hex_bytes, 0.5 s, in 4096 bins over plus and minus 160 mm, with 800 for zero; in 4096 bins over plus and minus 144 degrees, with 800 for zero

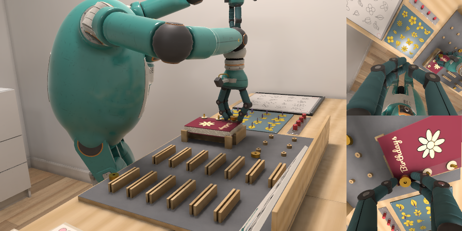R 179 289 1034, -1 100 -1, -69 0 73, 27, tips 0 -23 145, 12 22 147, -12 21 146. L 229 38 1281, 0 100 0, 1 0 -100, 0, tips 0 5 144, 12 -4 147, -12 -4 147. Base. Camera 375, -1 26 97, 100 5 0

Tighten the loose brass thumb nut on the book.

7F97F87FA8048015FBC7B800800800800800800800800800800800800800800800FFF800800800800800800800800800800800800
